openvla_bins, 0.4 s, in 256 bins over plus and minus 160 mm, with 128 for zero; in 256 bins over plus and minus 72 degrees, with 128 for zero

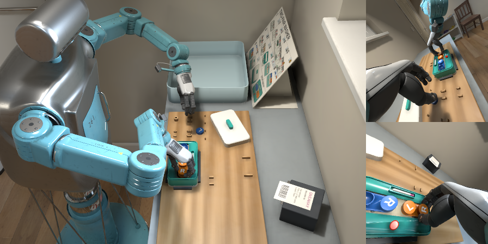R -2 166 1273, 5 73 68, 87 30 -38, 24, tips 14 27 124, 25 66 126, 6 65 125. L 13 -49 1431, 4 88 48, -37 -43 82, 33, tips 15 -23 125, 24 -71 125, 6 -71 125. Base. Camera 1067, -5 -73 -68

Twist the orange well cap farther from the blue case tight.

128 128 128 129 148 147 68 125 114 131 129 136 130 128 134 130 128 128 128 128 128 128 88 128 128 128 128 128 128 128 128 128 128 128 128
